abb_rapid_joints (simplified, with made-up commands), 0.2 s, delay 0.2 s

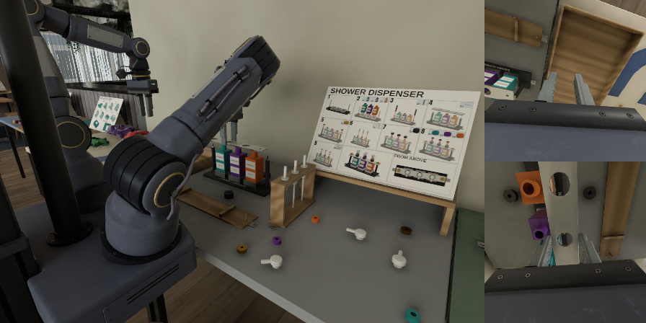R joints -7 58 43 70 -51 83 -36, 525 22 186, 0 0 -100, -100 0 0, 43. L joints -1 1 -3 104 -21 75 14, 372 298 281, 0 0 -100, -18 98 0, 29. Torso joints 515. Base. Camera -163 -608 444, 72 60 -35, 63 -77 -2
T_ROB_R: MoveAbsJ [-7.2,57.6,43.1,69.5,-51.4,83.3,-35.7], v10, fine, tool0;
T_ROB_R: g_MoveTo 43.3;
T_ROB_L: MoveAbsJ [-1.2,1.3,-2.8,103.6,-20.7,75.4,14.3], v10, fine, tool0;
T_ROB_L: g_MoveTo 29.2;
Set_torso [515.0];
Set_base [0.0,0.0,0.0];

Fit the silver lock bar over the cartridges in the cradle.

T_ROB_R: MoveAbsJ [-8.7,62.3,41.2,59.8,-52.4,85.1,-40.6], v200, fine, tool0;
T_ROB_R: g_MoveTo 33.0;
Set_base [0.1,-0.1,0.0];
